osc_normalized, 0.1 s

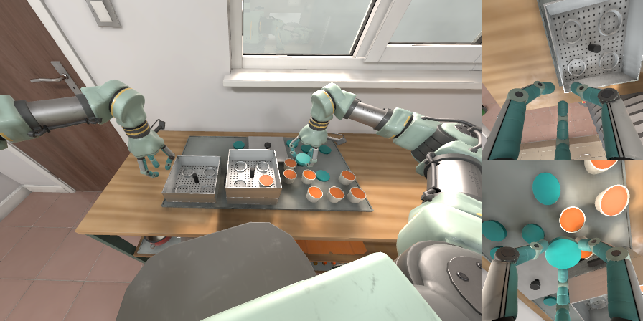R 464 -395 836, 0 0 -100, -30 95 0, 55, tips 0 -34 146, 31 18 146, -32 19 146. L 525 142 879, 0 0 -100, 1 -100 0, 30, tips 0 23 147, 20 -12 147, -20 -11 146. Base. Camera 103 -24 1296, 66 -19 -73, -28 -96 0

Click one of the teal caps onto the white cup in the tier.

[-0.013, 0.055, 0.023, -0.002, -0.004, -0.109, 0.43, 0.000, 0.000, 0.000, 0.000, 0.000, 0.000, 0.000, 0.000, 0.000, 0.000, 0.000, 0.000, 0.000, 0.000, 0.000, 0.57, 0.000, 0.000, 0.000, 0.000, 0.000, 0.000, 0.000, 0.000, 0.000, 0.000, 0.000, 0.000]
